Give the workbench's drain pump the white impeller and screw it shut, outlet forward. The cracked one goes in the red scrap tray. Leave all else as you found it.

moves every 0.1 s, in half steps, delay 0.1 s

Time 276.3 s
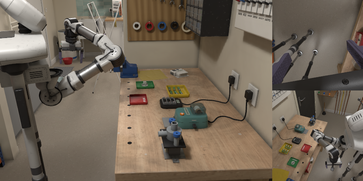C523 R400603614487599504591510541110e472578557

hold
B500499494
B499495480
B497491462
B496487449
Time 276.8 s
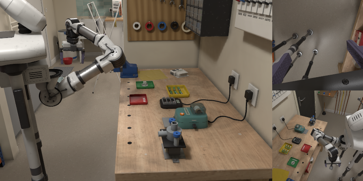C523 R404603610487599505592510538110e473578553

B495486444
B496488449
B497491462
B499496481
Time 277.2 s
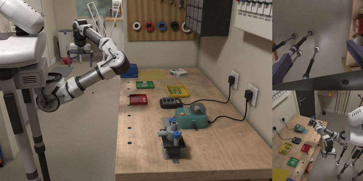C523 R420603593488599507597510523110e479578526

hold
hold
hold
hold
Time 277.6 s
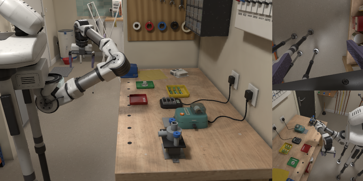C523 R421603591488599507597510521110e479578521

hold
hold
R521500489499510502460
R543500475497524501460
R568498461496544502460
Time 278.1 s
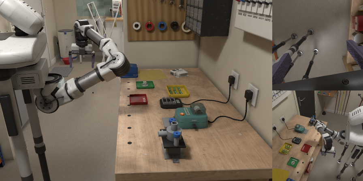C523 R422603591488599507598510519110e480578519

R583498452492560505500
R593498446491570507500
R596498446490576505460
R597498444490578505460
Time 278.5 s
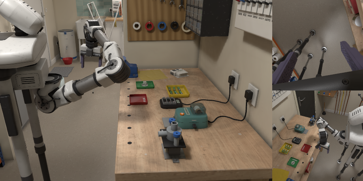C523 R439603581488599507597514479080e479579500

R595498443491578504500
R594498440491578504500
R594496440490578505500
R591498438490578505500e462488440
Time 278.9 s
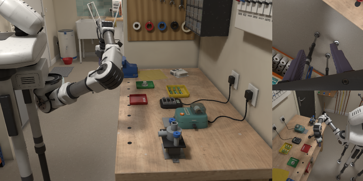C523 R459602568488599508569514429042e472577480

R589498437491578504500e460488446
R589498434491578504500e459484452
R588496432490578505500
R586498428490578505500
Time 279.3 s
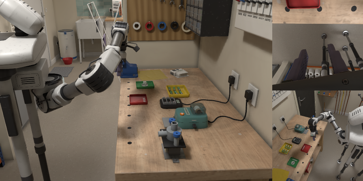C523 R478602555488599508518510402040e463575468

R584498427491578504500e468486471
R580496425491578504500e486506477
R578496421489578503500e488504481
R577500418489578503500
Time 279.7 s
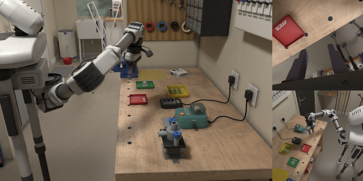C523 R495601539488599508461502408040e457573462

R574498416490578501500
R569496413489578498500e484498488
R566496409489578498500e491506488
R563498407489578498500e487498490
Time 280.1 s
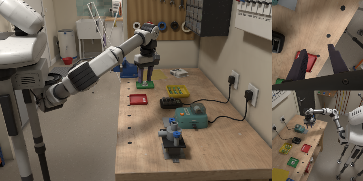C523 R510601520490599506417495444040e453571459

R558498404490578497500
R552496403491578495500
R549496399493578496500e485492493
R543498398493578496500e497512486
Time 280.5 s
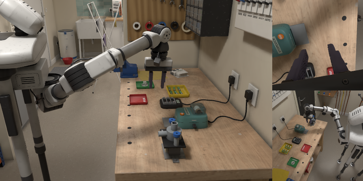C523 R522600500495600503400495499040e450570457

R539500397493578496500e498514487
R535504400496574495500
R530508408496568495500
R520516432498552496500
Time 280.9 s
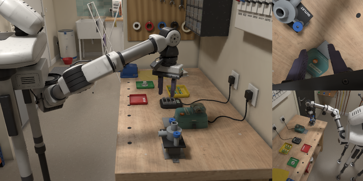C523 R530600478498600501415498553040e449571455

R513522459498534499500
R507516481
R502506497500504500500
hold
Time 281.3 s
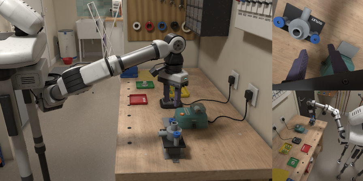C523 R533604468499600500433499574040e449572454

hold
hold
hold
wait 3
R504518498500492500496
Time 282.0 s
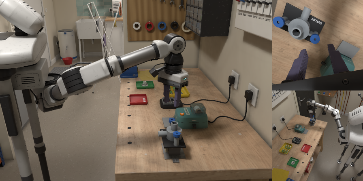C523 R533604468500600500433500574040e448572454

R506538494500484500500
R507560492500478500500
R504568493500476500500
R502560497500480500500
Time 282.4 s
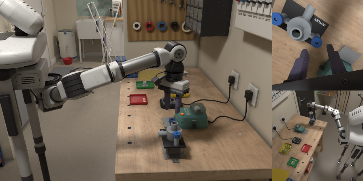C523 R534613467500600500424500565036e449576452

R500544500500488500500
R500530500500494500500
R500520500500498500482
R500512500
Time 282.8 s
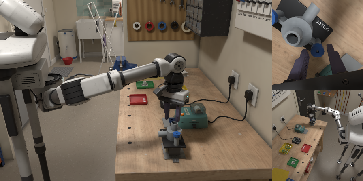C523 R534622467500600500419499559036e448580448

hold
hold
hold
hold
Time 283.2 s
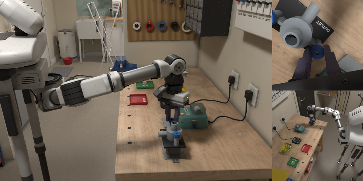C523 R534623467500600500419500559025e448581448

R500498500500492500500
R500498500500450500500
R500498500500404500490
R500498500500382500500
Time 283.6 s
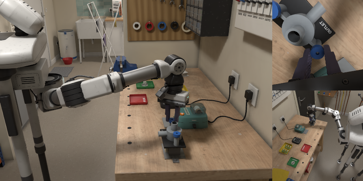C523 R534623467500600500408499538025e448582448

R500498500500378500500
R501498498500376500500
R501498498498376499500
R501498498498376499500
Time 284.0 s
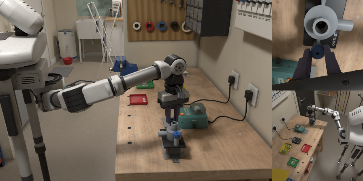C523 R534623467499600501412500452025e449586447

R503498499498376499500
R503498499498376499500
R503498499499376497500
R503498499501376498500e502498501
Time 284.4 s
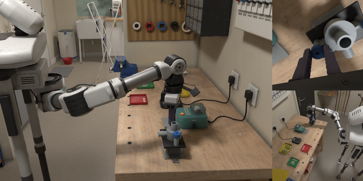C523 R534623467499600500483500402025e450589446

R502498501501378498500
R502498501499378497500
R502498501499376497500
R502498501501376498500e499492502
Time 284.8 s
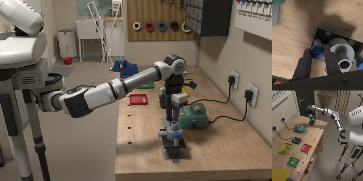C523 R534623467499600500566501425025e451590446

R502498501500376500500
R502498501498376499500
R502498501499376497500
R501498503501376498500e495488501
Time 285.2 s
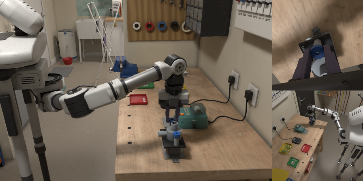C523 R534623467499600500600501504025e451590446

R501498503501376498500
R501498503501376498500
R499498502499376497500
R499498502499376497500
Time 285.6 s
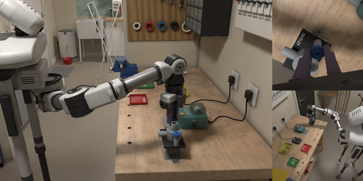C523 R534622467499600500559500581025e451590446

R499498502500384500510
R499498502500426500508
R500498500500470500500
hold
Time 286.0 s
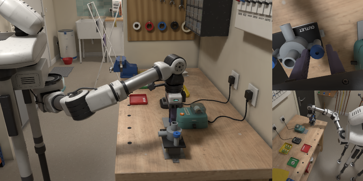C523 R534622467500600500496500600035e452592446

hold
hold
hold
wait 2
R500500500500550500500
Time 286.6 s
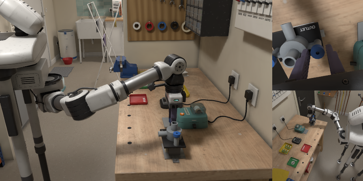C523 R534622467500600500496500600033e452592446

R499500502500600500500
R499500502502622501500
R500500500502624501500
R501500498500624500500
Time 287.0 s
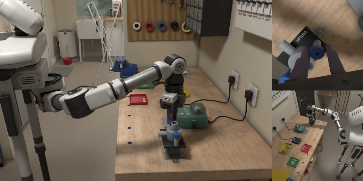C523 R534622467499600501560500580033e451591446

R500500500500624500500
R498500499500624500500
R500500500500624500500
R500500500500624500500
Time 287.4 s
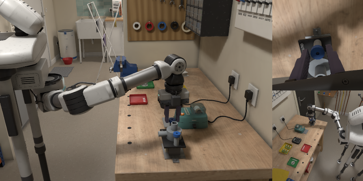C523 R534622467499600500600501503033e450588446

R499500502500622500500e491476504
R500500500500622500500
R500500500501624498500
R500500500501624498500
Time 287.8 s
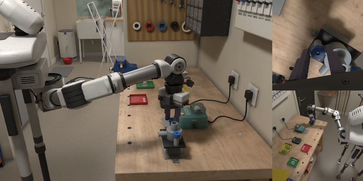C523 R534622467499600500565501424033e449583447

R500500500502624501500
R500500500502624501500
R500500500500624500500e499496502
R500500500500624500500
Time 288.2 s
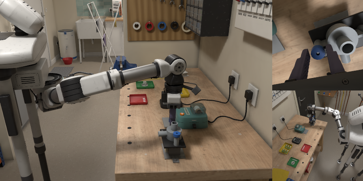C523 R534622467499600501481500402033e447579449

R500502500500624500500e501506498
R500500500500622500500
R500500500502622501500e500500500
R501498498502624501500e501504498
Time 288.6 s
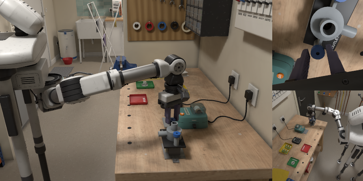C523 R534623467500600500412500453033e447579449

R500500500500624500500
R500502500500624500500e500500500
R498500499500616500486e501506498
R499500497502574501500
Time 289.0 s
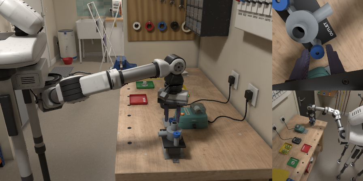C523 R534622467500600500408500540033e447578449

R500500500500528500500
hold
hold
hold
R499500502500492500492
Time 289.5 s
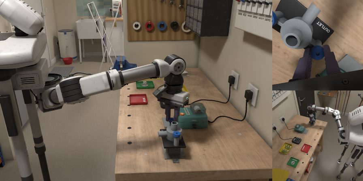C523 R534622467500600500419500559024e447579449

R499500502500450500500
R499500502500404500500
R499500502500380500500
R499500502500376500500
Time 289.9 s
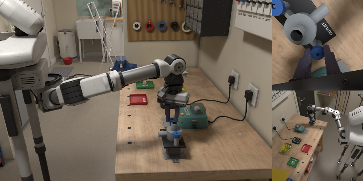C523 R534622467500600501404499529024e447581448

R499500502500374500500
R499500502498374499500
R499500502500374500500
R499500502500376500500
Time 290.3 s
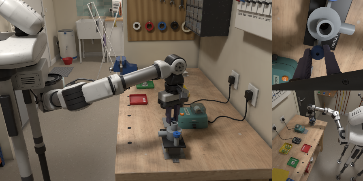C523 R534622467499600500418500443024e449585447

R497500501500376500500
R497500501500376500500
R498500499500376500500
R498500499500376500500
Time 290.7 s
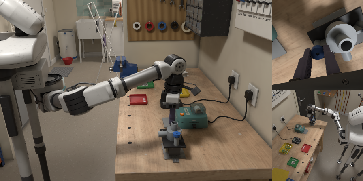C523 R534622467499600500493500400023e450588446

R498500499500376500500e498496499
R498500499500376500500
R498500499500376500500
R498500499500376500500e503506499
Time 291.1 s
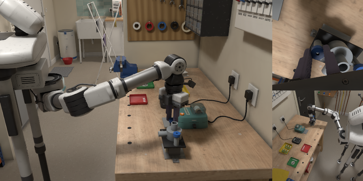C523 R534622467499600500574501433023e450589446

R498500499500376500500e493490500
R498500499498376499500
R498500499498376499500
R498500499498376499500e501506498
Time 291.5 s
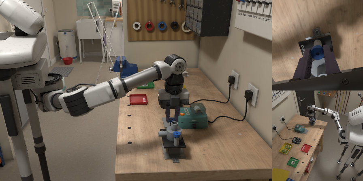C523 R534622467499600501599501516023e450589446

R500500500500376500500e495490501
R500500500500378500500
R500500500500378500500
R500500500500384500510
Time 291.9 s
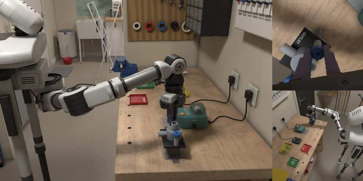C523 R534622467499600500549500587023e450589446

R500500500501424498509
hold
R500500500500496500500
R500500500
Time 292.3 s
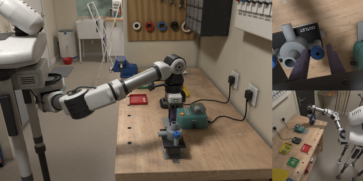C523 R534622467500600501496499600032e451591446

hold
hold
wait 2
R500500500500550500500
R500500500500600500500
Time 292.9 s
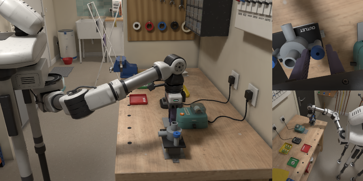C523 R534622467499600501496499600032e451591446

R500500500500622500500
R500500500500622500500
R500500500500624500500
R500498500502624501500
